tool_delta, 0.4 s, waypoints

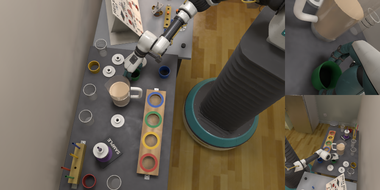R -45 1236 591, 0 100 0, -76 0 -65, 56, tips 15 8 124, 24 79 126, 6 80 126, -10 40 66, -22 39 60. Base. Camera 1275, 0 93 36, 100 0 0

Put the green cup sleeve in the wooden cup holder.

R500499492500500500482t501514499i499496499m500493499r500500497l501500497 B500500500
